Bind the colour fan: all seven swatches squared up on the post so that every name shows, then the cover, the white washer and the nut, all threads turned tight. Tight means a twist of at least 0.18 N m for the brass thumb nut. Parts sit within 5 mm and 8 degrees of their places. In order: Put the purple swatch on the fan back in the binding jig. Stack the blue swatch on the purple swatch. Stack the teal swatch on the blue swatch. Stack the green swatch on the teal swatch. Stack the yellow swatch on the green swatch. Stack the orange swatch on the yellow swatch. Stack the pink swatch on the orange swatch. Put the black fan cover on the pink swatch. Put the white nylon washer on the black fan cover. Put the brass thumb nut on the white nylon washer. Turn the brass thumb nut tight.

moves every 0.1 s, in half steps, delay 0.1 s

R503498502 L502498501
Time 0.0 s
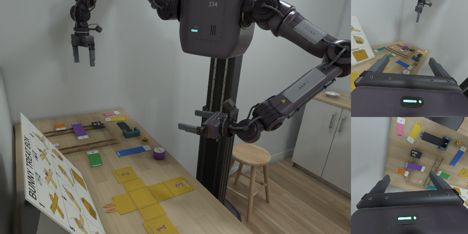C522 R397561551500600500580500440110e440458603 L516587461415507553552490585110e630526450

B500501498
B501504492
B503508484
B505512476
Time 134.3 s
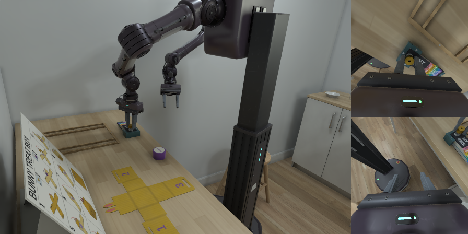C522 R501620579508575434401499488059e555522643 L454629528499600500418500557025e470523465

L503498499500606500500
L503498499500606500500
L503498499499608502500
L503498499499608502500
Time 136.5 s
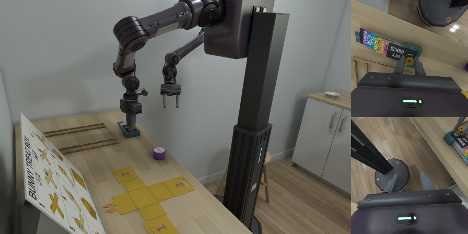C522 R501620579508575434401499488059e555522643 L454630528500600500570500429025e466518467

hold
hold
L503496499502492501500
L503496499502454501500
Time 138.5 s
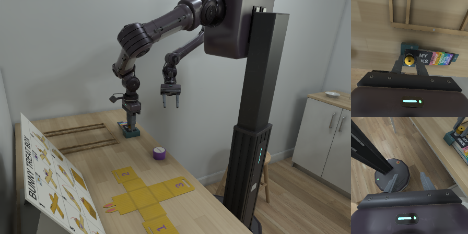C522 R501620579508575434401499488059e555522643 L454630528500600500440500580034e470523465

L503498499500392500500e502506501
L503498499502392501500
L502498501502394501500
L504500501500394500500
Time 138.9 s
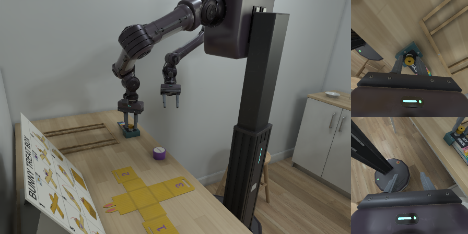C522 R501620579508575434401499488059e555522643 L454630528499600500400499510034e471524464

L503498499500392500500
L503498499500392500500
L503498499501392498500
L503498499503392499500
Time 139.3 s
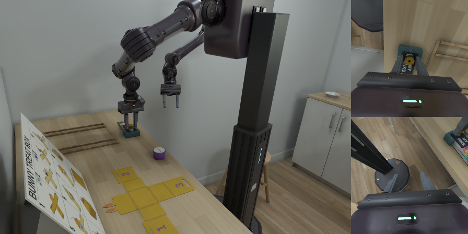C522 R501620579508575434401499488059e555522643 L454630528499600500425499434034e473526464

L503498499502392501500
L503498499500392500500
L502498501500400500500
L503498499500438500500
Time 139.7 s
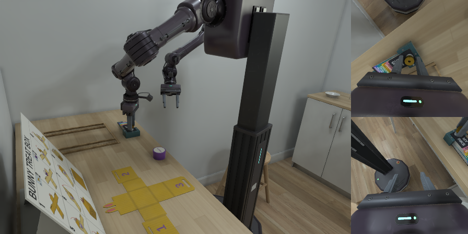C522 R501620579508575434401499488059e555522643 L454630528500600500498500400034e476529463

hold
hold
hold
hold
L502498501500500500486
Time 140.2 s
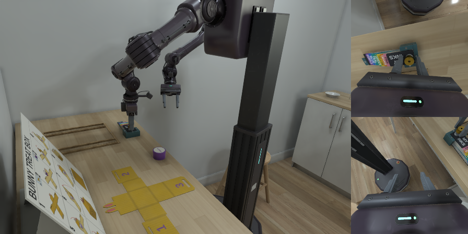C522 R501620579508575434401499488059e555522642 L454630528500600500525500403034e477530463

hold
hold
hold
hold
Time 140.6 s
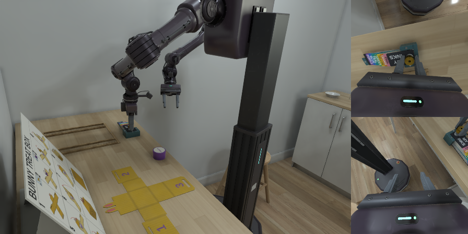C522 R501620579508575434401499488059e555522642 L454630528500600500525500403026e477531463

hold
L503498499500508500500
L503498499499546502500
L503498499499586502500
L503498499500604500500
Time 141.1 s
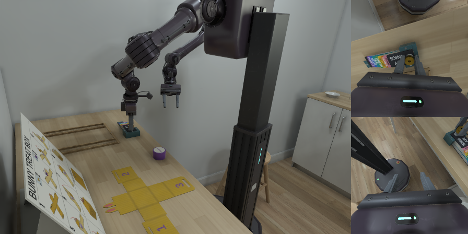C522 R501620579508575434401499488059e555522642 L454630528499600500510500400026e476530463

L503500499500608500500
L503498499499608502500
L503498499499608502500
L503500499500608500500
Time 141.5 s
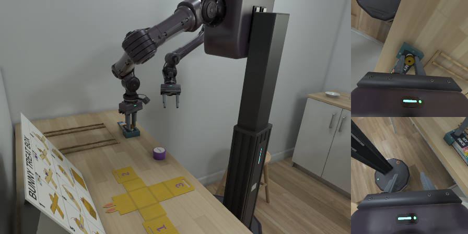C522 R501620579508575434401499488059e555522642 L454630528499600500435500424026e474527463

L503500499500606500500
L503498499499606502500
L503498499499608502500
L503500499499608502500
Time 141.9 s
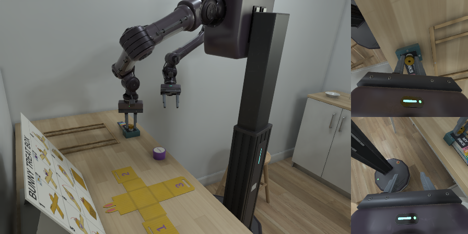C522 R501620579508575434401499488059e555522642 L454630528500600500400500496026e472524464

L503500499499608502500
L503498499499608502500
L503500499500608500500
L503500499500608500500
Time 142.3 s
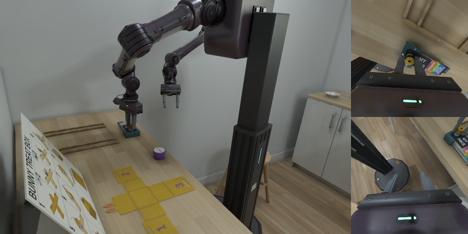C522 R501620579508575434401499488059e555522642 L454630528499600500429500570026e470523465

L503500499499608502500
L503500499499608502500
L503500499500608500500
L503500499500608500500
